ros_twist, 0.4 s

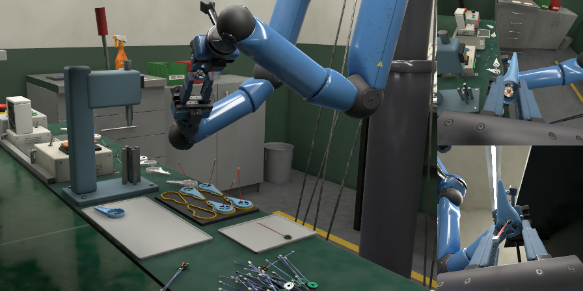R 438 -9 290, -6 64 76, 100 8 2, 39. L 437 1 326, 8 -90 -42, -100 -8 -1, 22. Base. Camera 740 1178 426, -28 -93 -24, -96 28 1

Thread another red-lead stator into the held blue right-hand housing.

right_twist: {linear: {x: 0.000, y: 0.000, z: 0.000}, angular: {x: 0.00, y: 0.00, z: 0.00}}
right_gripper: {position: 0.029}
left_twist: {linear: {x: 0.001, y: 0.004, z: 0.003}, angular: {x: 0.00, y: 0.00, z: 0.00}}
left_gripper: {position: 0.030}
cmd_vel: {linear: {x: 0.000, y: 0.000}, angular: {z: 0.000}}
